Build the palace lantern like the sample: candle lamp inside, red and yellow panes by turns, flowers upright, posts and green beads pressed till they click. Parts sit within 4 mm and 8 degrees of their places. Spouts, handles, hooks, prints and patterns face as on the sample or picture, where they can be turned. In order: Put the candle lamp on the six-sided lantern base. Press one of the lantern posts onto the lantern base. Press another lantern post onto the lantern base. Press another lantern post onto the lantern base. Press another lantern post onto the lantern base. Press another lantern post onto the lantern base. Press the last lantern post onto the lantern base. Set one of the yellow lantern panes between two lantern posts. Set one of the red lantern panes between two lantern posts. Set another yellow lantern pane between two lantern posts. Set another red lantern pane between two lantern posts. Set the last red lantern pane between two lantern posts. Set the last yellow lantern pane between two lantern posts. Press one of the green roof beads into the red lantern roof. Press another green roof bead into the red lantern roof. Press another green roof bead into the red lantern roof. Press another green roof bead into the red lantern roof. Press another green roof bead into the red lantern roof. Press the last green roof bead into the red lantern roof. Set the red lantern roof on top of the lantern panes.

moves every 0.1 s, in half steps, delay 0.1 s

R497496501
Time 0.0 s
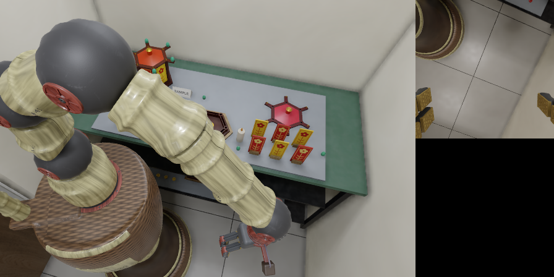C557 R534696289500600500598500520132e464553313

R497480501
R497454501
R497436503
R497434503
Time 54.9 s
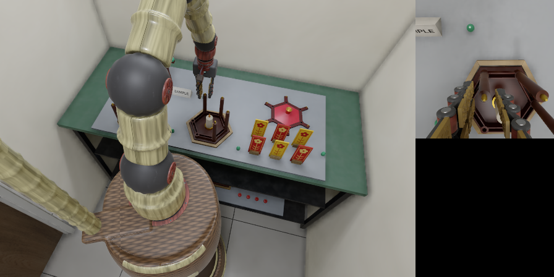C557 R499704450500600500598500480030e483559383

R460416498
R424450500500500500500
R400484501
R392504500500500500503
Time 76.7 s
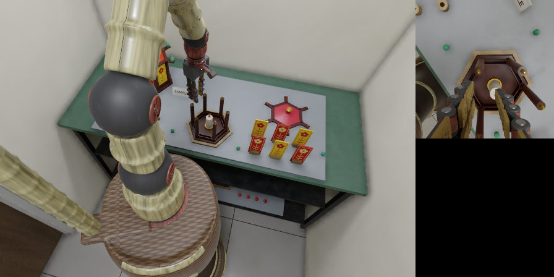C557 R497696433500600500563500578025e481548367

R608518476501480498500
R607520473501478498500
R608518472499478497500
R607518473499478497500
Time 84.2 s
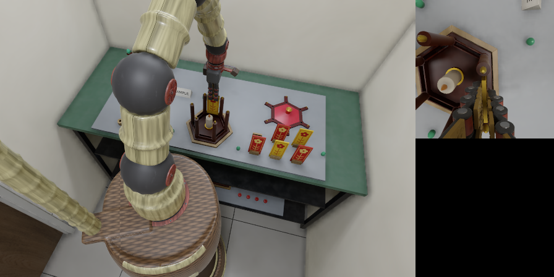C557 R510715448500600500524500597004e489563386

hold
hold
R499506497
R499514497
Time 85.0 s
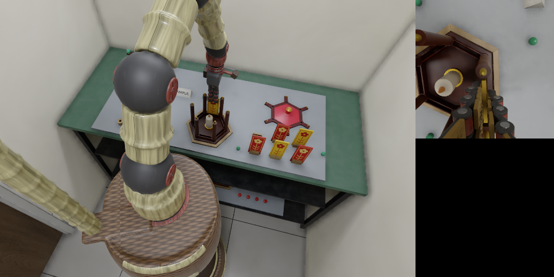C557 R510718448500600500524500597004e490565388

hold
hold
hold
hold
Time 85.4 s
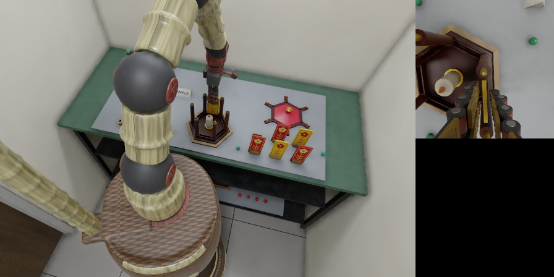C557 R510718448500600500524500597019e490565388

hold
R499492497
R499466497
R499434497
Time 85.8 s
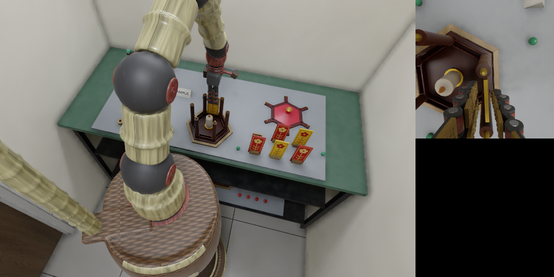C557 R510716448500600500524500597019e489564387

R502408496
R508402491500498500503
R531412483
R557432474
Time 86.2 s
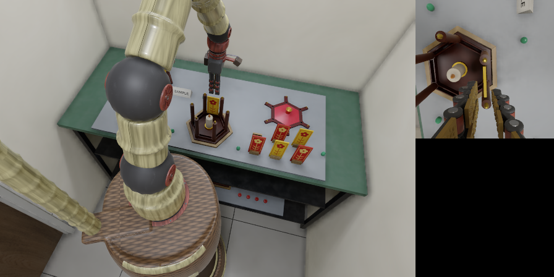C557 R513697446500600501523499597019e487553376

R578468465
R587502459
R592520456
R592524456
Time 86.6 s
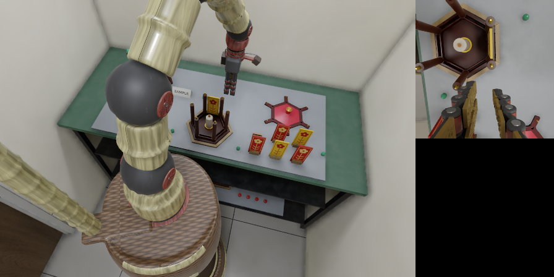C557 R531695438499600500523500597022e495553372

R589526455
R588526457
R590524458
R590526456
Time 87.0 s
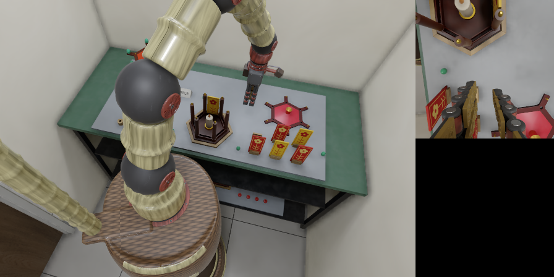C557 R551701429499600500523500597022e506557371

R590526456
R590526456
R590526458
R587526459
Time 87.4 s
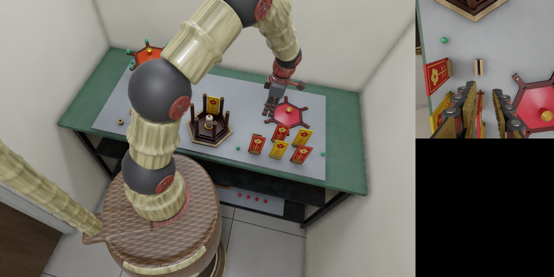C557 R571707420499600500523500597022e518563369

R579522462
R566518467
R536510481
hold
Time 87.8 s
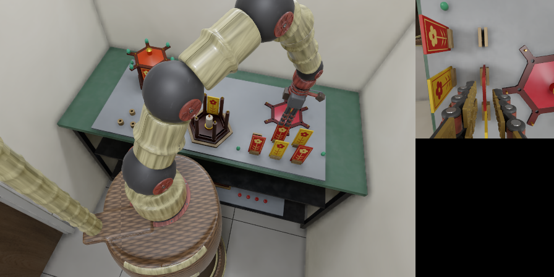C557 R585711414499600500523500597022e527568368

R496496498
hold
R499502497
R501530498500498500500
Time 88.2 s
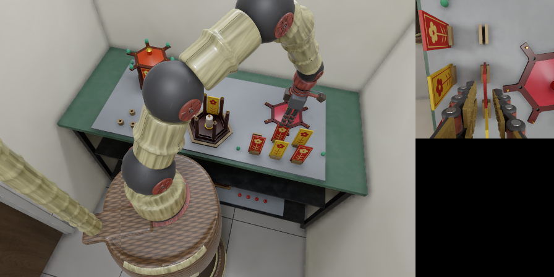C557 R585712414500600500523500597022e527568368

R502558496500498500491
R499550497
R497524497
R496502498
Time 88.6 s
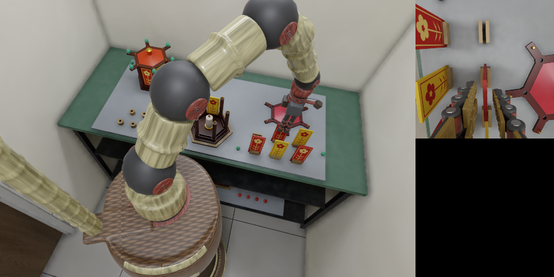C557 R585722414500600500522500598019e530574371

R495498496
hold
R499498497500498500487
hold
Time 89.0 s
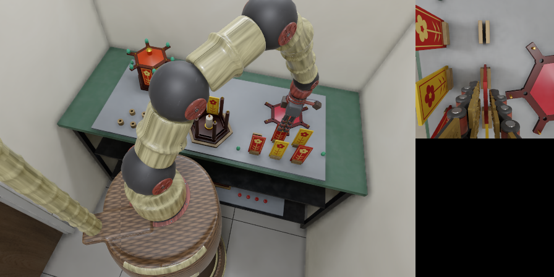C557 R585722414500600500522500598010e530574371

hold
hold
hold
hold
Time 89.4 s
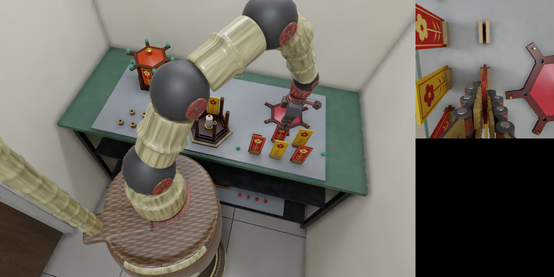C557 R585722414500600500521500598004e530574371

R499490497
R499468497500502500500
R499440497500506500500
R496412498500518500500
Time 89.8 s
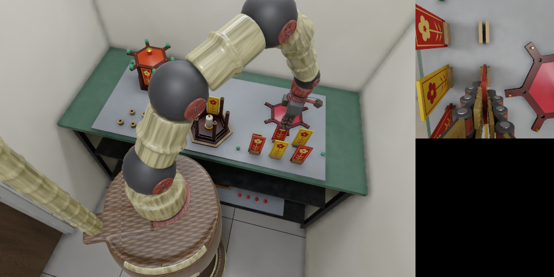C557 R585716414500600500523500597004e528570369

R492396499500530500500
R479394504500536500500
R462400512500536500500
R439418520499536502500
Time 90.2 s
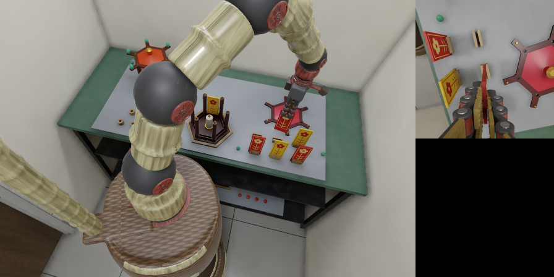C557 R579692416501600500549499587004e518558363

R421436527499536502500
R409452531499538502500
R402462532500538500500
R400468532502536501500
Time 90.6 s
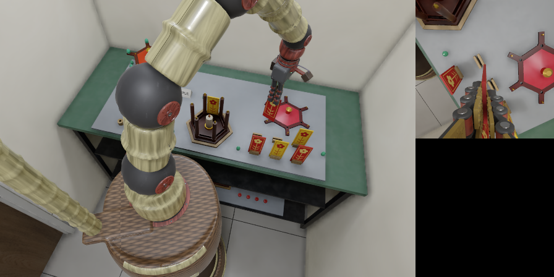C557 R562683422501600500569499572004e505550361

R400470532501536503500
R400472532501536503500
R401476534499536502500
R399480533499536502500
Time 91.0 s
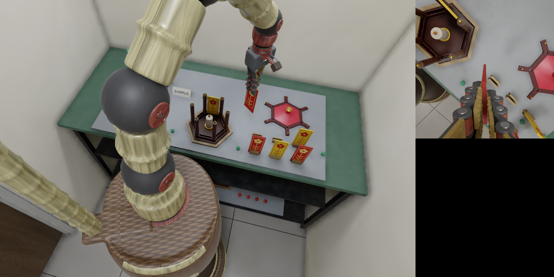C557 R538677431501600500588499548004e493545360

R400488532501536503500
R417502526501532503500
R443514517501524503500
R471514507501514503500
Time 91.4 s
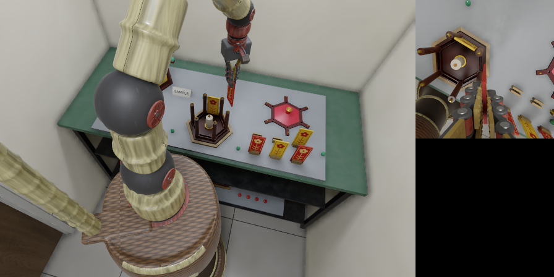C557 R523678436501600500595499530004e487544362

hold
R499498497
hold
R496502498
